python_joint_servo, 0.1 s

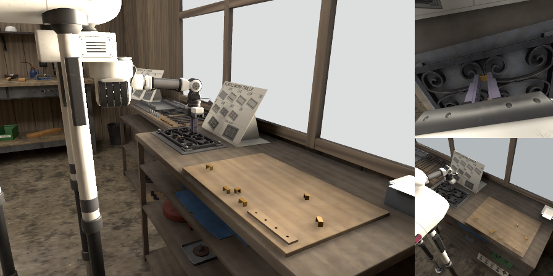R joints -81 90 95 93 90 86 -13, 690 308 49, 0 0 -100, 1 -100 0, 16. Torso joints 625. Base. Camera 34 -1001 434, 47 84 -28, 87 -49 1
arm.servo_j([-1.409, 1.566, 1.650, 1.621, 1.579, 1.495, -0.223])
arm.gripper.move(0.016)
torso.move(0.625)
base.move(0.000, 0.000, 0.000)

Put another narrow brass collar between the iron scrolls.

arm.servo_j([-1.412, 1.557, 1.654, 1.620, 1.583, 1.486, -0.228])
arm.gripper.move(0.000)
